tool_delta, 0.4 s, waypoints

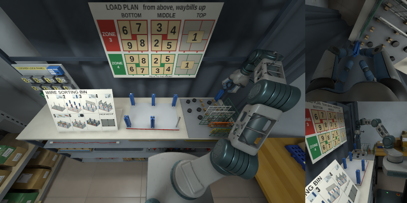R 559 497 556, 7 97 21, -96 1 29, 34, tips 0 -26 157, 26 0 158, 0 26 157, -26 0 157. Base. Camera 1551, 0 76 65, 100 0 0

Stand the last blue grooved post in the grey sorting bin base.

R477512552501500502499t500500500i500500500m500500500r500500500
